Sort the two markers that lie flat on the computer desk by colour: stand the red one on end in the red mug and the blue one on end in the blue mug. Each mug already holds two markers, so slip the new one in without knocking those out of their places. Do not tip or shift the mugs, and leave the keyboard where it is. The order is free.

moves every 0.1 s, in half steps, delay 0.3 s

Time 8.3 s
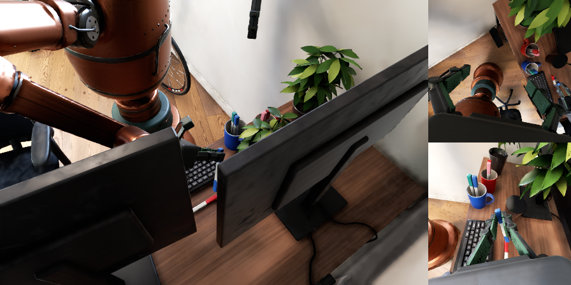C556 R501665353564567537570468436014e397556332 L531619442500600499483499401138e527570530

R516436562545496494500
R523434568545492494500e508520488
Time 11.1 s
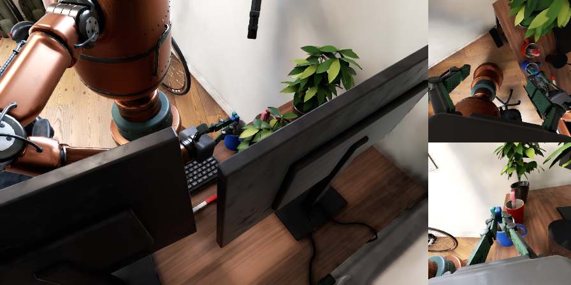C556 R512671383564531570574498433014e395604320 L531619442500600499483499401138e527570530

hold
R499498502500500500512
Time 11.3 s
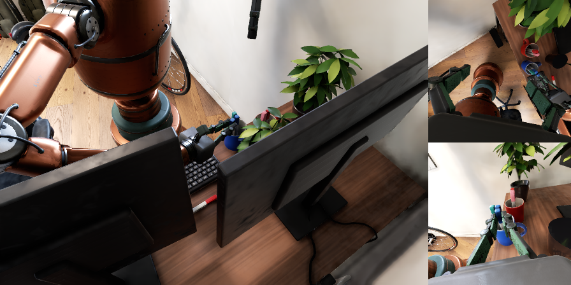C556 R512672383564531570574498433014e395605320 L531619442500600499483499401138e527570530

hold
hold
hold
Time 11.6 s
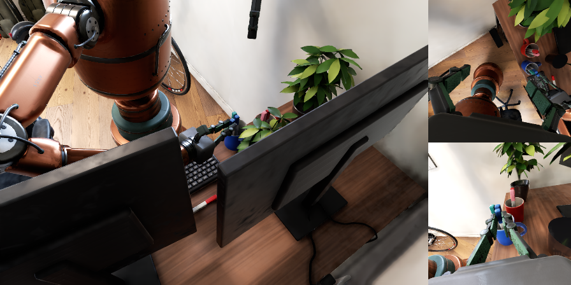C556 R512672383564531570574498433014e395605320 L531619442500600499483499401138e527570530

R500498500
R495494495
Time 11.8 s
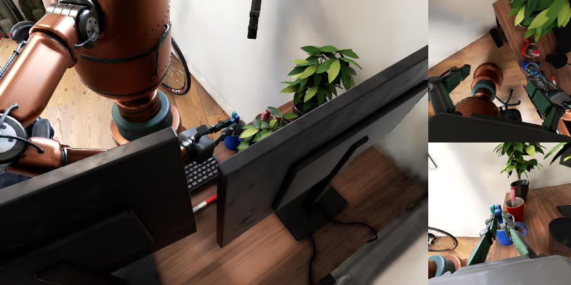C556 R512672383564531570574498433018e395605320 L531619442500600499483499401138e527570530

R491490487
R482488474492504506500
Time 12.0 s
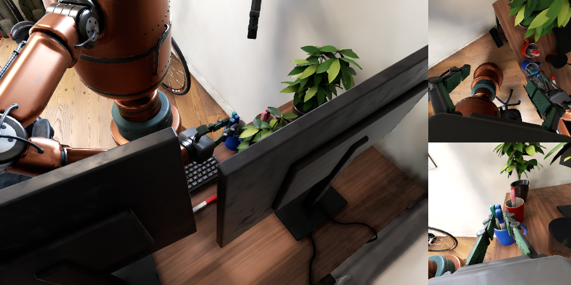C556 R512672383564531570574498433026e395605320 L531619442500600499483499401138e527570530

R477488463484506512510
R477498454476510518500
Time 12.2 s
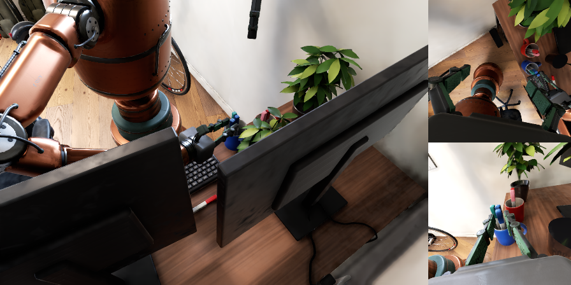C556 R512671383564531570574498433026e395605320 L531619442500600499483499401138e527570530

R480510451471514523500
R485524450466518524500
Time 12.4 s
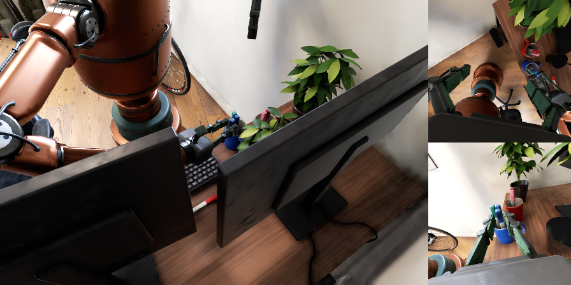C556 R510670381565532569574498432026e394601320 L531619442500600499483499401138e527570530

R487528449466520524500
R490534447466520524500
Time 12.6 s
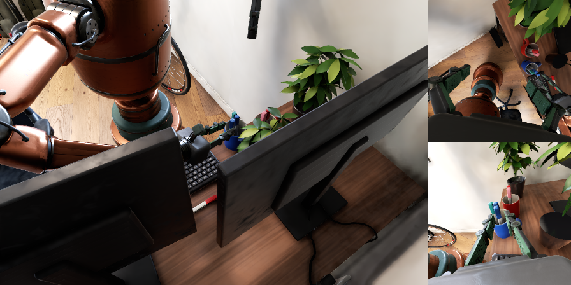C556 R508670377564540565572497430032e393592321 L531619442500600499483499401138e527570530

R493536444466522524500
R497538441466522524500
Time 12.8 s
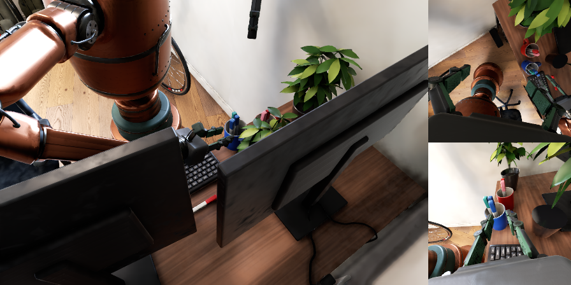C556 R507672372564552557568496427036e394584322 L531619442500600499483499401138e527570530

R497536441468520525500e502506499 Le500498500
R500534440472516528500e494536490
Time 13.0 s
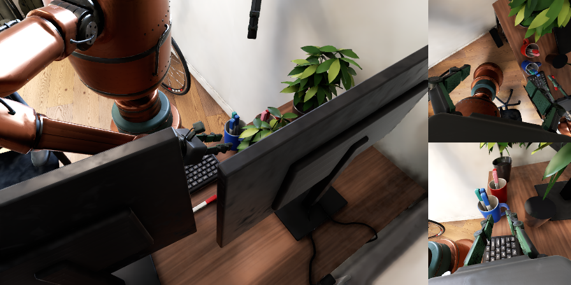C556 R506675367563562547564493423036e395578323 L531619442500600499483499401138e527570530

R494532445473510532500
R481538447477506537500
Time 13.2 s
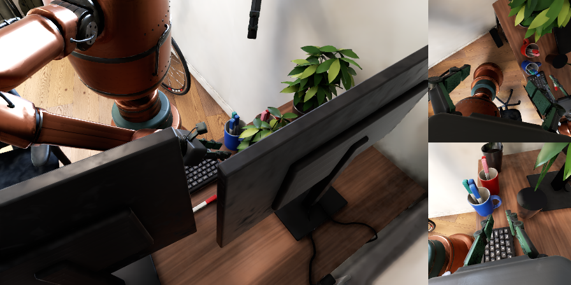C556 R505678362561571536559489420036e397575324 L531619442500600499483499401138e527570530

R489526443479506538500
R485520440483504541500
